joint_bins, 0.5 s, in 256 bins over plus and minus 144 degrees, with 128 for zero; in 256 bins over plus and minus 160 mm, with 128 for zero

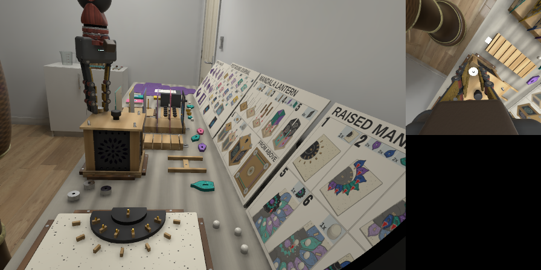R joints -21 12 43 105 0 20 -127, 436 155 161, 0 0 -100, 53 85 0, 23. Torso joints 413. Base. Camera 868 -489 359, -18 92 -34, 97 22 9

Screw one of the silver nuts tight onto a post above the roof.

128 128 128 128 128 128 128 27 128 128 128 128
